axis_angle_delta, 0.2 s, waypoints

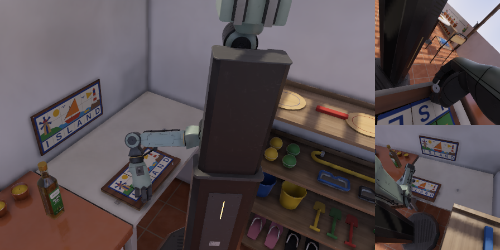R -10 327 45, 0 1 -100, -95 -32 0, 28, tips 20 32 149, 31 79 150, 8 80 150, -14 49 79. Base. Camera -954 224 1145, 81 -6 -59, -1 -100 8

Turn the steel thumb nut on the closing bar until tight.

position: 0.0 0.0 0.0; rotation: -0.03 -0.03 1.00 23.5; gripper: 2.5; thumb: 0.0 0.2 0.0; index: 0.0 -0.2 0.0; middle: 0.0 -0.2 0.0; ring: 0.0 0.0 -0.1
base: 0.0 0.0 0.0
